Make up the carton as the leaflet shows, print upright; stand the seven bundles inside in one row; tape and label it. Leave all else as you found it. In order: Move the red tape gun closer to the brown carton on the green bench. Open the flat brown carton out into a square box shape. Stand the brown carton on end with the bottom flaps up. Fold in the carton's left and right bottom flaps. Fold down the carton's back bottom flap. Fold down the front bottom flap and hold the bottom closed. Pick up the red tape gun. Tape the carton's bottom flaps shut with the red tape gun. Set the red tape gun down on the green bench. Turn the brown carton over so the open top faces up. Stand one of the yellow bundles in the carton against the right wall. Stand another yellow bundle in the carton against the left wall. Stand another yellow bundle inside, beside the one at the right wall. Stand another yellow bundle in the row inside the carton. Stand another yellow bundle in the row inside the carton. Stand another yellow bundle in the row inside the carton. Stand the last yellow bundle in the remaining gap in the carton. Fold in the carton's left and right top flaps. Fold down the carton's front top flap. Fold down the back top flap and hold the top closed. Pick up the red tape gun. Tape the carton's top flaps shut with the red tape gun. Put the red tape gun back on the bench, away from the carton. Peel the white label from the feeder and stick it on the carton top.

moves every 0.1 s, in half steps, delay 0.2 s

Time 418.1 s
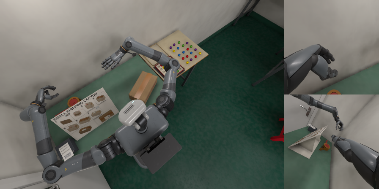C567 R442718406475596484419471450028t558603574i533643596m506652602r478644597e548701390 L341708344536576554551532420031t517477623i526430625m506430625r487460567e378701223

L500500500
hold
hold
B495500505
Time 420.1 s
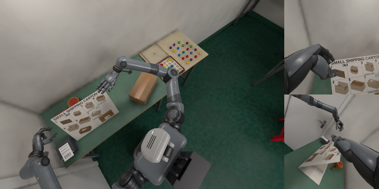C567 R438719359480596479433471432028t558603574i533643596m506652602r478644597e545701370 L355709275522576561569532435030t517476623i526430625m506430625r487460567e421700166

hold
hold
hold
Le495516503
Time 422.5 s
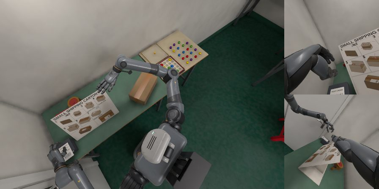C567 R438719359480596479433471431028t558603574i533643596m506652602r478644597e545701370 L359735253469577555564560452030t517476623i526430625m506430625r487460567e447746158

L513558445497488520500
L512558446497488520500
L512558446497488520500
L513556448497488520500
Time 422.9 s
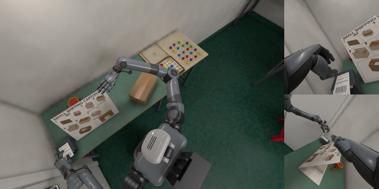C567 R438719358480596479433471431028t558603574i533643596m506652602r478644597e545701370 L361746242454573550559568456030t517476623i526430625m506430625r487460567e465754156

L507536467498492513500
hold
L500500500
hold
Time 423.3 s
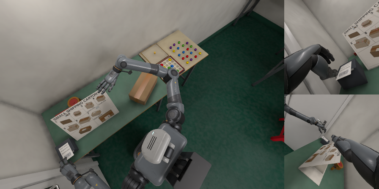C567 R438718358480596479433471431028t558603574i533643596m506652602r478644597e545701370 L363756231440567545553575460030t517476623i526430625m506430625r487460567e480758157

L500504500t500498500i500503500m500503500
L495524503t500497500i500502500m500502500
L488548504t501489498i500506499m500506498r500500498
L486558503t500499500i500501500m500501500r500501500
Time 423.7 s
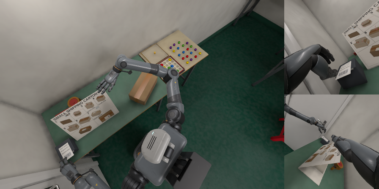C567 R438719358480596479433471431028t558603574i533643596m506652602r478644597e545701370 L363757231440567545553574460028t517475623i526431625m506431625r487460567e480758157

L485556506t500493499i500505499m500505499r500500499
L482538510t499504501i500499500m500499501r500500501
L482522512
L481512515
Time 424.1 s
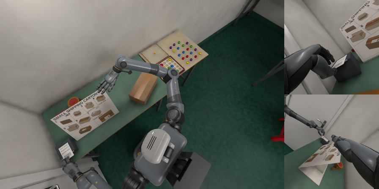C567 R438719359480596479433471431028t558603574i533643596m506652602r478644597e545701370 L360768232441567545553574459020t517470623i525434624m506434624r487460566e479760159

L481506515
L487504509
hold
hold
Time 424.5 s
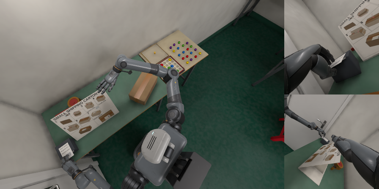C567 R438719359480596479433471431028t558603574i533643596m506652602r478644597e545701370 L356771236441567545553574459023t516473623i525433624m506433625r487460567e475762162

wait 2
Lt500497500i500501500m500503500
Lt500495500i500504500m500505500
Lm500505500
Lt500496500i500504500m500505500
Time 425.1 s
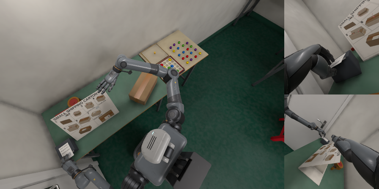C567 R438719359480596479433471431028t558603574i533643596m506652602r478644597e545701370 L355771236441567545553574459021t517472623i525433624m506435625r487460567e474763163

Lt500496500i500504500m500505500
Lt500496500i500504500m500505500
Lt500496500i500504500m500505500
Lt500496500i500504500m500505500
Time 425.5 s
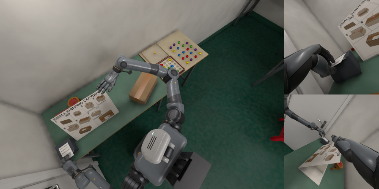C567 R438719358480596479433471431028t558603574i533643596m506652602r478644597e545701370 L355771236441567545553574459010t517467623i525439624m506441625r487460567e474763163

Lt500495500i500504500m500500499
Lt500496500i500504500m500500499
Lt500499499i500504500
Lt500497499i500500499m500502500
